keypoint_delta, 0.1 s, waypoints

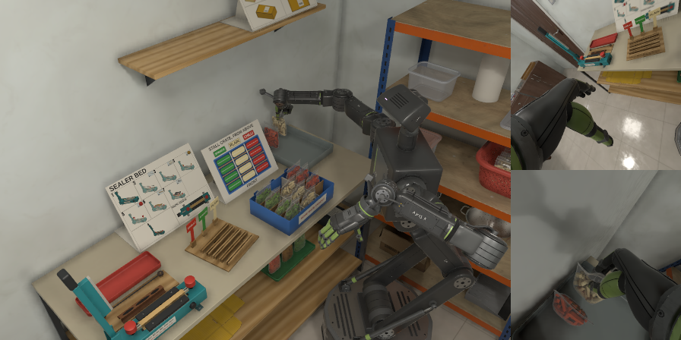R 80 1206 2072, -20 97 15, 46 -5 88, 3, tips 14 37 125, 21 55 125, 4 55 125, -10 40 66, -21 39 59. L 227 1016 989, 0 100 0, 100 0 2, 96, tips 15 12 123, 21 -106 124, 4 -106 125, -13 -107 122, -28 -104 102. Base. Camera 1361, -2 60 80, 100 4 0

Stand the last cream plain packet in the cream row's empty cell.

R500426498503500502499500495t501504499i499497499m500498499r500500499l499501499 L500500499501500501501500501 B500500500
